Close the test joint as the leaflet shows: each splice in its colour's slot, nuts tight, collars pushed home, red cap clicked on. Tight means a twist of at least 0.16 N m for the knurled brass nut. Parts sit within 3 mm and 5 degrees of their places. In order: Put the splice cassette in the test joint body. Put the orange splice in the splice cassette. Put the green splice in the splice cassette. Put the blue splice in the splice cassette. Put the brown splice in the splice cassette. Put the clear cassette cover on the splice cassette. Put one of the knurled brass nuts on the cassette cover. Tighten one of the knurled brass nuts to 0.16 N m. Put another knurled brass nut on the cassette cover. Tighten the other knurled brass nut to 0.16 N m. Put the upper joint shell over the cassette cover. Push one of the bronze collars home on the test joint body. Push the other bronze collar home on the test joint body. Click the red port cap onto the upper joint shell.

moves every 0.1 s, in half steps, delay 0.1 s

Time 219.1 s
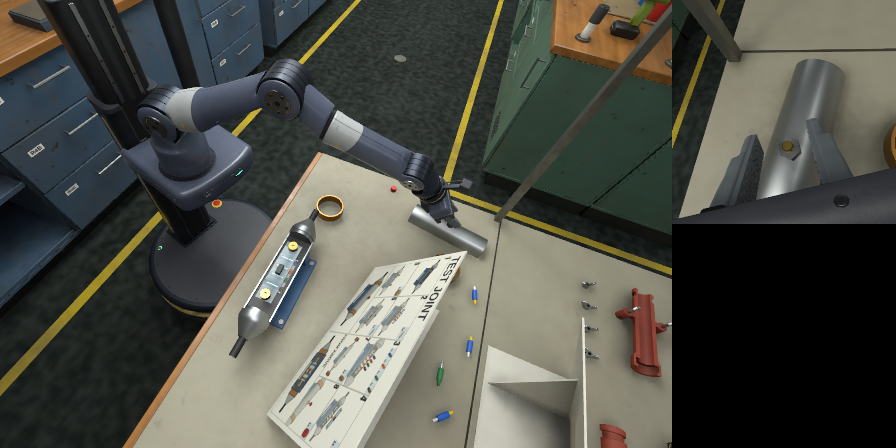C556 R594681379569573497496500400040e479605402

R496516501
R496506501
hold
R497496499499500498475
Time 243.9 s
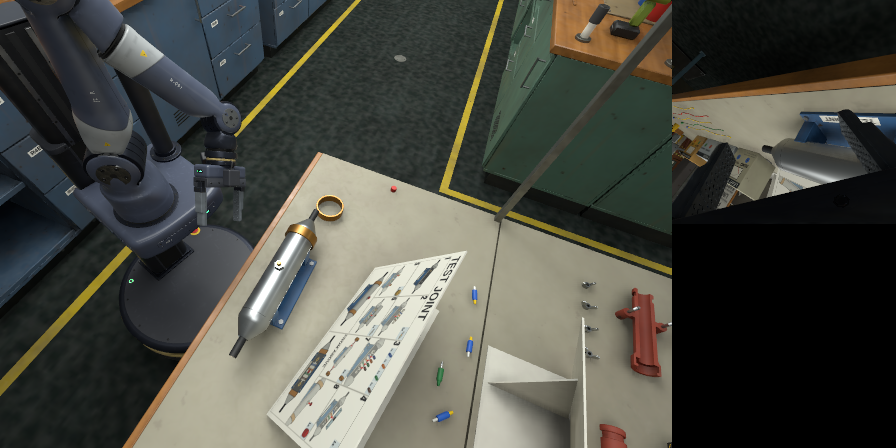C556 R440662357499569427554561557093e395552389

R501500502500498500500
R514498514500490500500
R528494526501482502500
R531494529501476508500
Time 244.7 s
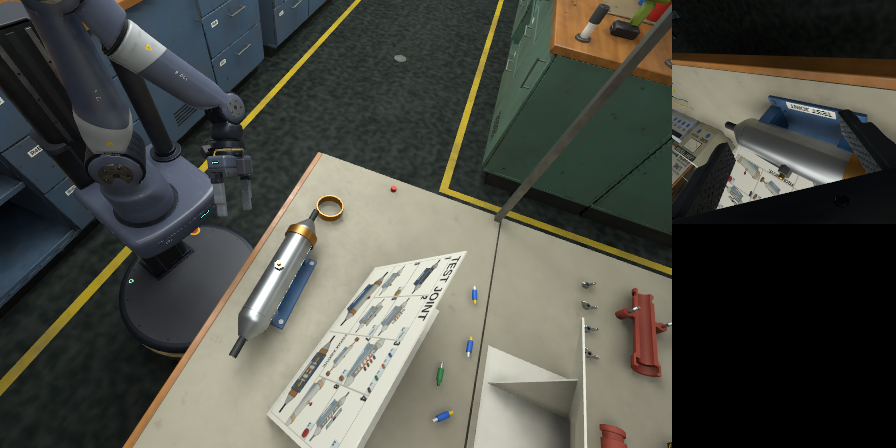C556 R449661366512570429527566570093e396552391

R530498519498468518500
R532500518498468518500
R532500518497468520506
R532500518495468521500
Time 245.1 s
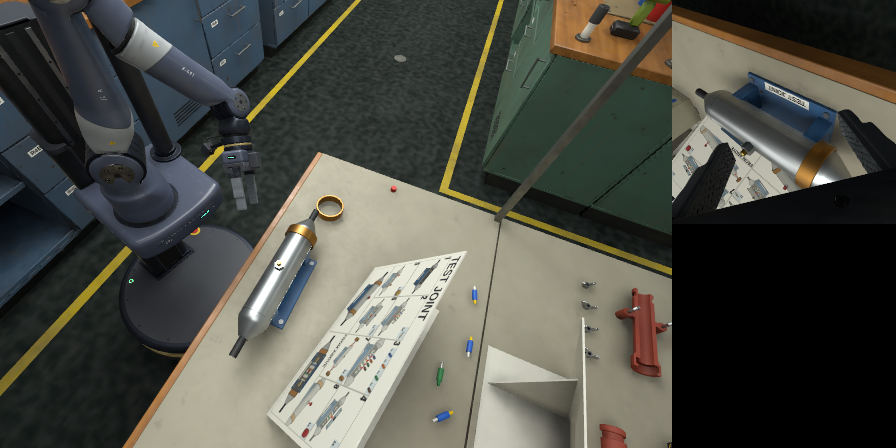C556 R456661370519570431499570571096e398552393

R534500518494468519500
R534502518496468518500
R534502518494468519500
R533502516494470519500
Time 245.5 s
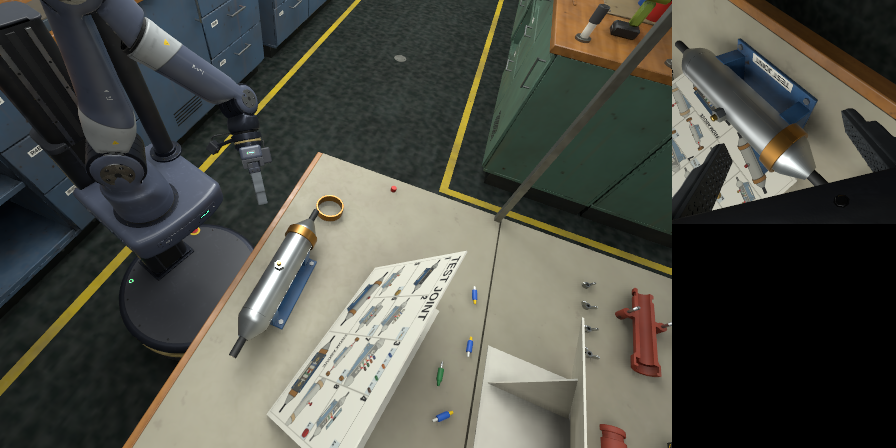C556 R464662375525570433472571565099e402553394

R535502515494470519500
R535502515492470520500
R535502515491470518500
R535502515491470518500
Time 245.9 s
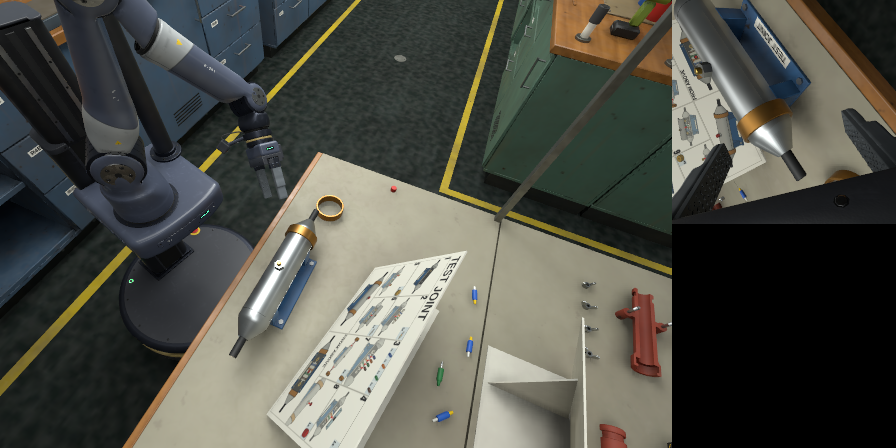C556 R472662378529570435448569551099e406554396

R537502515492468520500
R536504513490468520500
R536504513490470519500
R536506513490470519500
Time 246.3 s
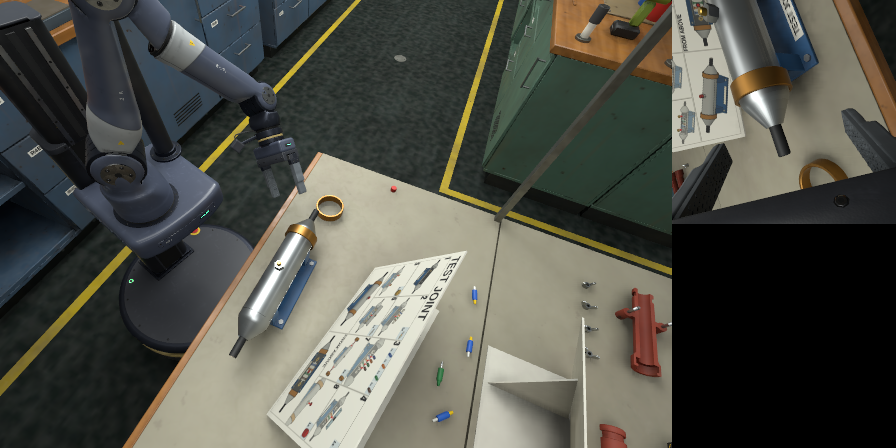C556 R480663382534571438429562532099e411556398

R536506513490470519500
R538506512490470519500
R536506513490470519500
R536506513487470517500
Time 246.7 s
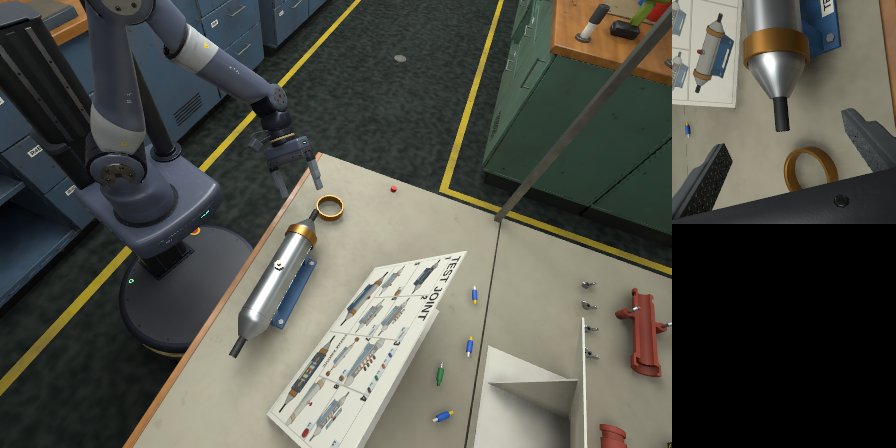C556 R488665385538571440415553509099e416558400

R536506511487470517500
R536508511487470517500
R537508508487470517500
R537510510488470519500
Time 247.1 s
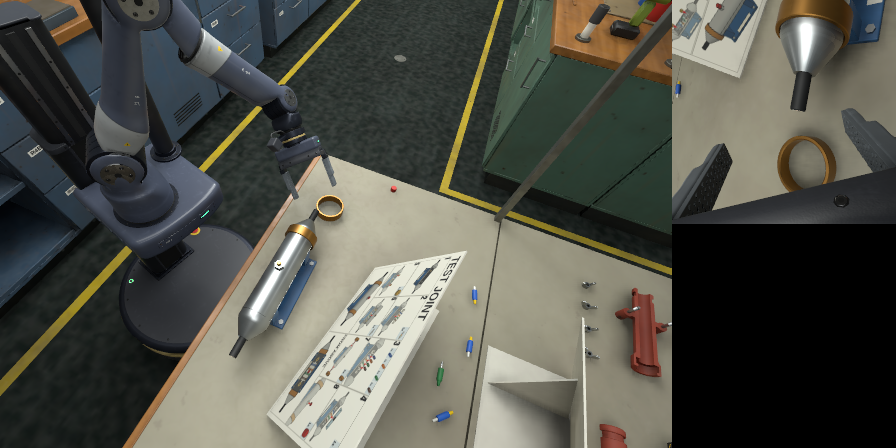C556 R497667388542570442410540484099e421561402

R536510511487472517500
R535512509485472518500
R534514507485470518500
R532514508485472518500
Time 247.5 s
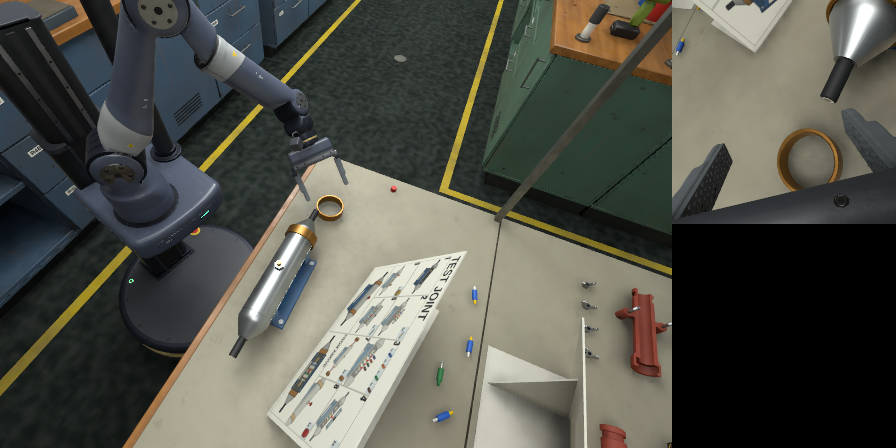C556 R505670390544570444411524460099e427565403

R530518506485472518500
R521522505485474518500
R509526501488476519500
R491528499491482518500
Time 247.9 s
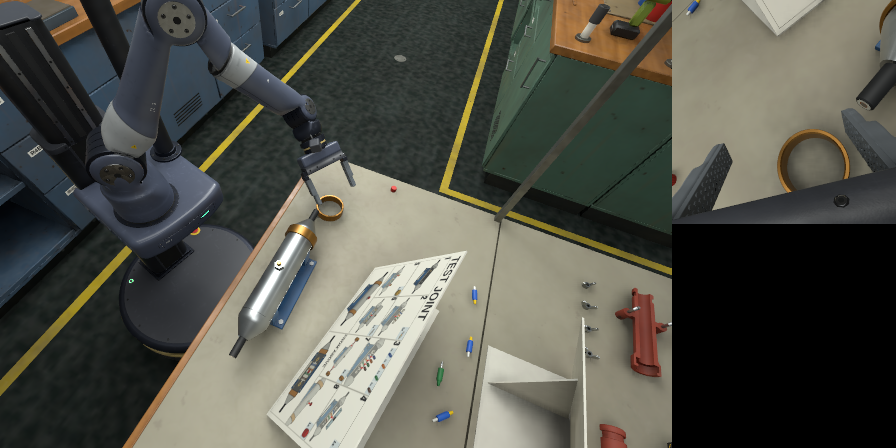C556 R509675391545570445419507442099e432568405

R477526495492490513500
R479516495
R490506497499500503500
R497500499
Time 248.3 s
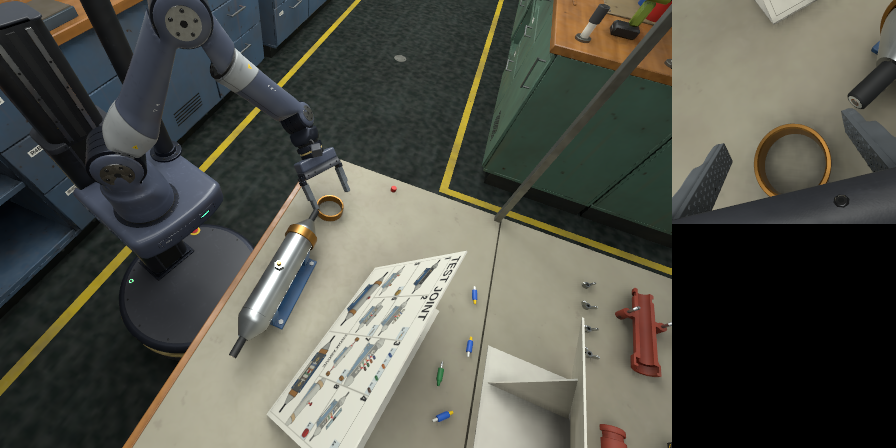C556 R506679391543571444422499438099e433569405

hold
R498502501
R499522504502498499500
R501544510501498497500
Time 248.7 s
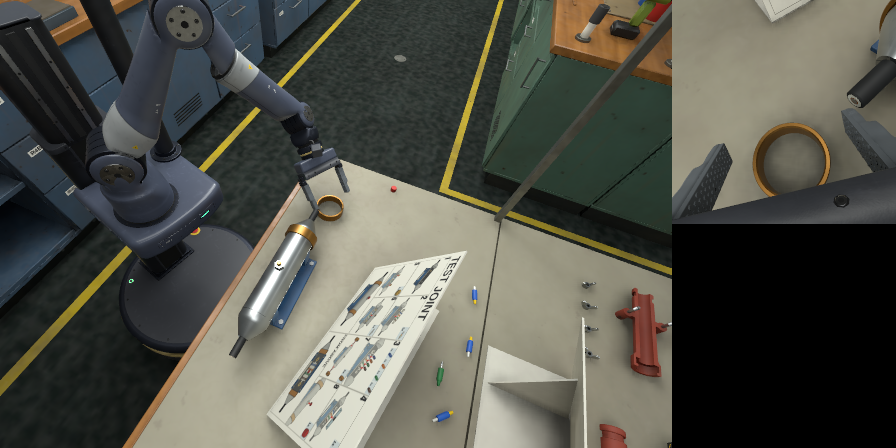C556 R506681391543571445422499438099e435570406

R502546506
R501540502
R497534499
R497530499
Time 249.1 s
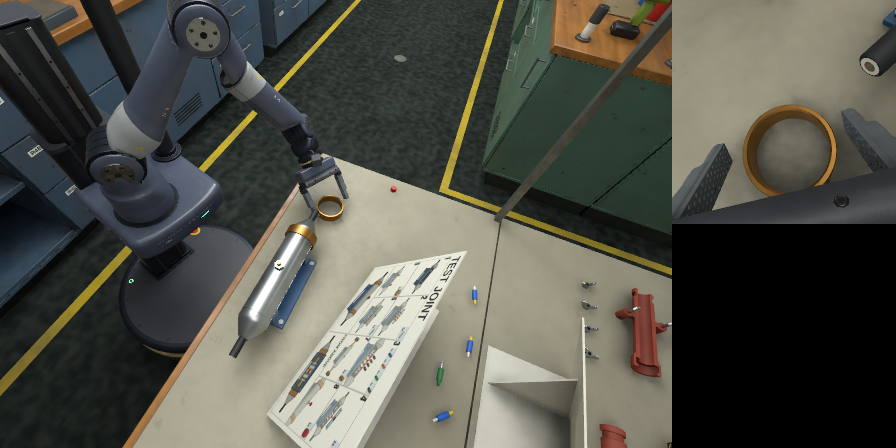C556 R507690392544571445422500438099e440576408

R498516501
R500504500
hold
R497498499502500499476
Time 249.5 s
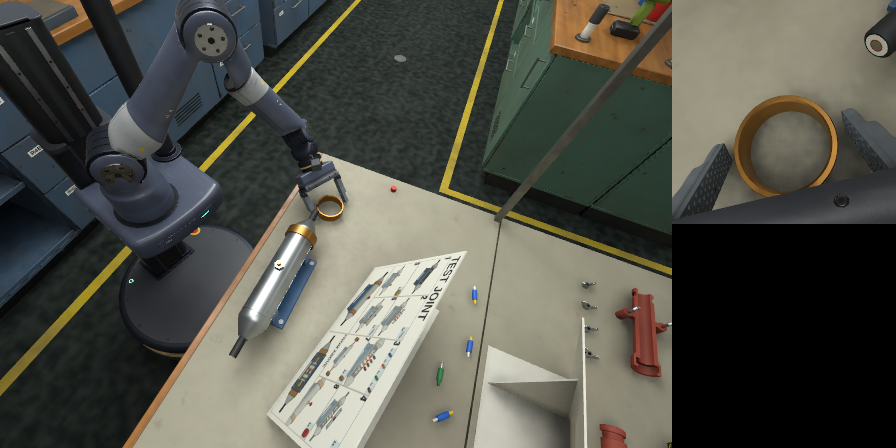C556 R507692392544571445422500438099e442577409

R497498499
R499498498500500500500
hold
hold
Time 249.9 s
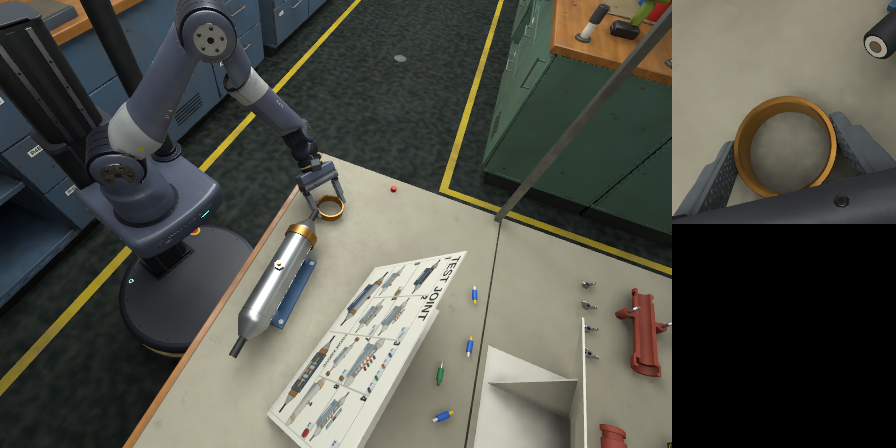C556 R507692392544571445422500438079e442577409

hold
R497498499500500500493
R497492499500500500504
R497482499
R498466501
R498458501
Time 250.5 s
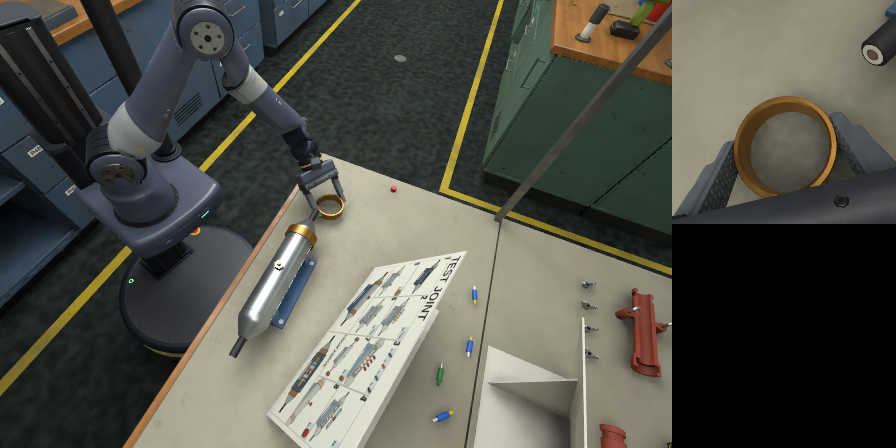C556 R507689392544571445422500438079e439575408

R497458499
R497466499
hold
R500492500
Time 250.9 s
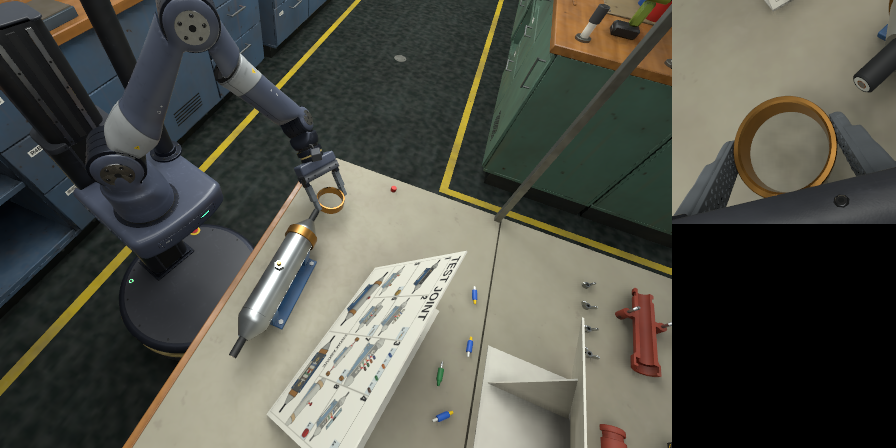C556 R507682392544571445422500438079e435571407

hold
hold
R505468496502502493500
R513436493504502486500
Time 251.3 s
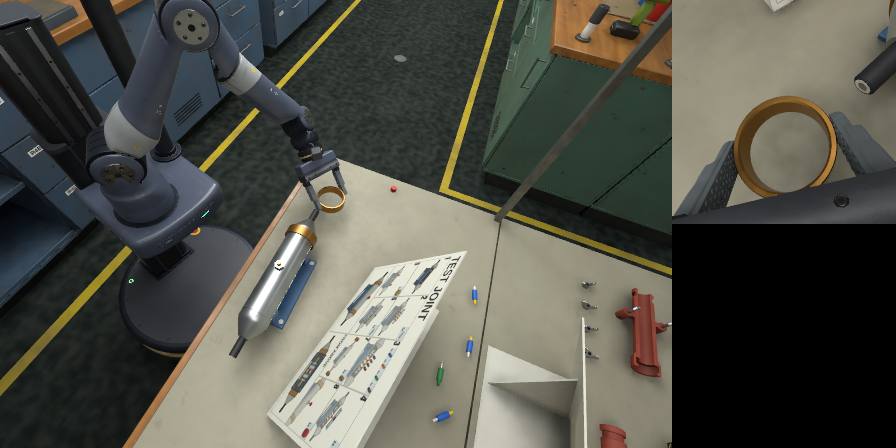C556 R507680392545570445422502438079e434570406

R513412483506504481500
R511402471507506478500
R507404459511508477500
R502416451513506476500
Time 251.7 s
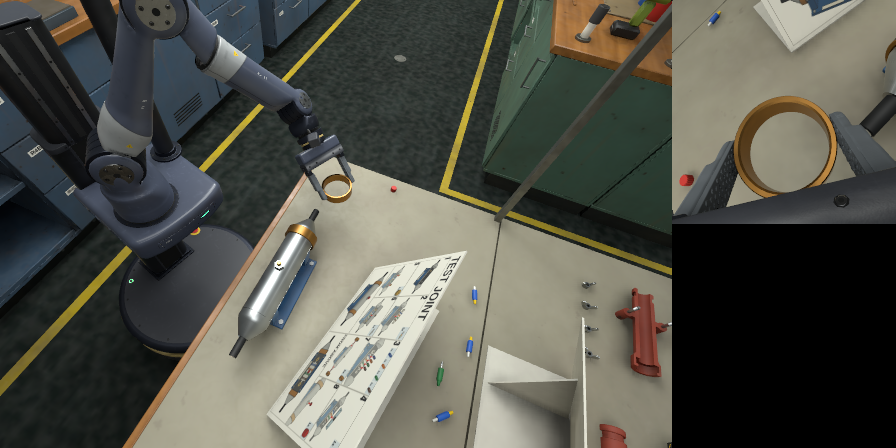C556 R510661386553566448421518442079e422561399

R497432448517502475500
R492442448520498472500
R489450445524498472500
R485456440527498474500
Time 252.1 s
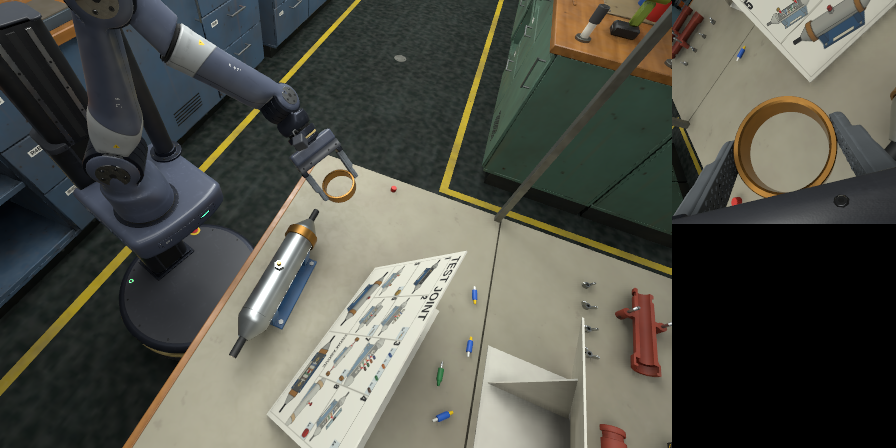C556 R509648375566562458426542447079e409555390

R481458433527500476500
R475464428528502477500
R473468423529502479500
R471474423528504482500
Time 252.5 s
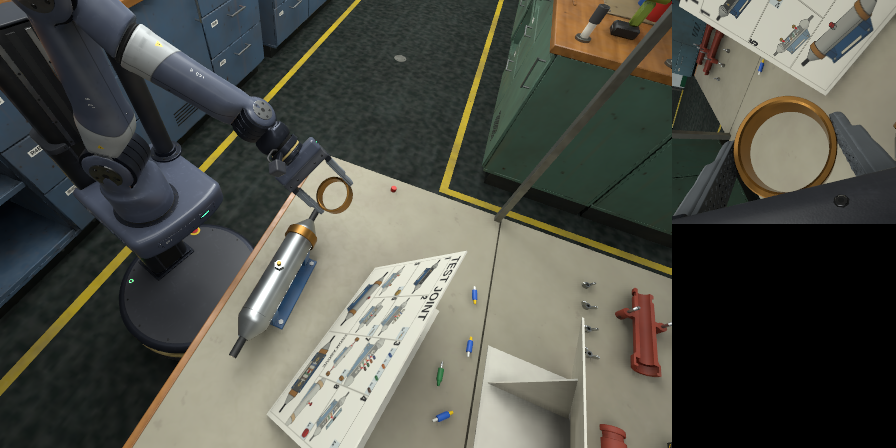C556 R505640360576558471435564459079e396552384

R470480421526506484500
R468484422528504488500
R467488423527504493500
R464492421528506496500
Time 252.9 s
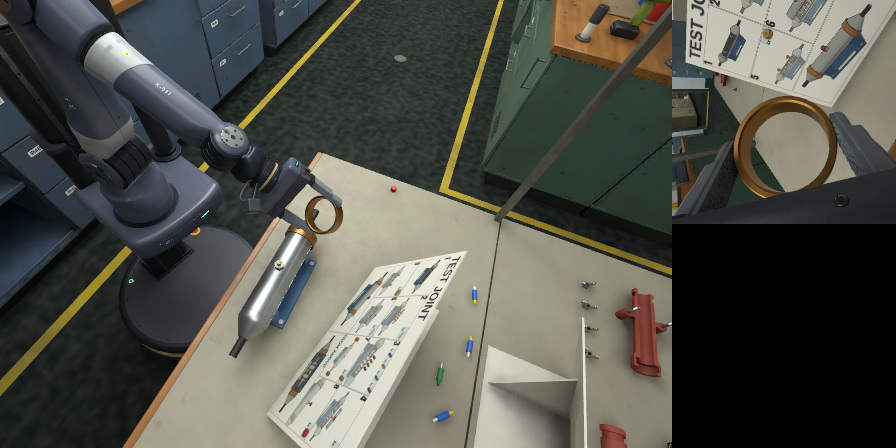C556 R499637343580556481440577476079e391551381

R464498421531506498500
R463502420534504499500
R461506418533502503500
R456510418534502507500
